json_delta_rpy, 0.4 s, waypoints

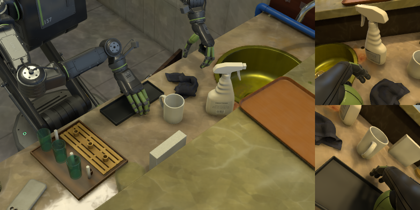R 497 24 17, 0 0 -100, 100 -2 0, 96, tips 16 -20 118, 21 114 119, 4 119 119, -13 113 118, -28 108 100. L 567 272 114, -4 -47 -88, -98 -18 13, 64, tips 15 -7 124, 24 -86 125, 6 -86 125, -10 -40 66, -21 -39 60. Base. Camera 1336 -747 1153, -48 51 -71, 71 70 2

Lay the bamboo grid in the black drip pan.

{"right": {"position": {"x": 0.9, "y": -21.4, "z": 55.5}, "thumb": {"thumb_x": -0.8, "thumb_y": 1.4, "thumb_z": 1.0}, "index": {"index_x": 0.0, "index_y": -1.0, "index_z": 1.1}, "middle": {"middle_x": 0.0, "middle_y": -5.2, "middle_z": 2.0}, "ring": {"ring_x": 1.0, "ring_y": 0.5, "ring_z": -0.8}, "little": {"little_x": 0.0, "little_y": 4.0, "little_z": -3.0}}, "left": {"position": {"x": -25.4, "y": 24.1, "z": 21.4}, "rotation": {"roll": -19.4, "pitch": 3.6, "yaw": 4.9}, "thumb": {"thumb_x": 0.1, "thumb_y": -0.3, "thumb_z": 0.0}, "index": {"index_x": 0.0, "index_y": -0.2, "index_z": 0.0}, "middle": {"middle_x": -0.1, "middle_y": 0.7, "middle_z": 0.0}, "ring": {"ring_x": -0.1, "ring_y": -0.6, "ring_z": -0.4}, "little": {"little_x": 0.5, "little_y": -0.1, "little_z": -0.6}}}
